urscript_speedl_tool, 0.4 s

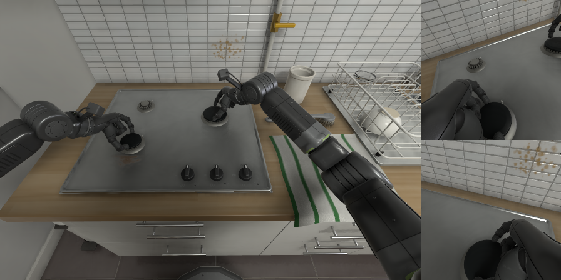R 20 437 545, -52 86 0, 0 0 100, 45, tips 18 6 124, 15 88 122, 6 45 63, -11 43 56, -22 42 51. L -258 443 406, 40 92 0, 0 0 -100, 35, tips 17 -13 114, 15 -81 115, 6 -45 63, -10 -43 56, -22 -41 51. Base. Head 0 45. Camera 654, 0 74 67, 100 0 0

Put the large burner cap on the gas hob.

speedl(in_tool([0.000, 0.000, 0.000, 0.00, 0.00, 0.00]), a=5) # right
rq_move(126) # right
set_thumb([0.002, -0.062, 0.009]) # right
set_index([-0.005, 0.058, 0.014]) # right
set_middle([0.000, 0.000, 0.000]) # right
set_ring([0.000, 0.000, 0.000]) # right
set_little([0.000, 0.000, 0.000]) # right
speedl(in_tool([0.000, 0.000, 0.000, 0.00, 0.00, 0.00]), a=5) # left
rq_move(153) # left
set_thumb([-0.001, 0.028, 0.012]) # left
set_index([-0.003, -0.027, 0.013]) # left
set_middle([0.000, 0.000, 0.000]) # left
set_ring([0.000, 0.000, 0.000]) # left
set_little([0.000, 0.000, 0.000]) # left
set_base([0.000, 0.000, 0.000])
set_head([0.00, 0.00])
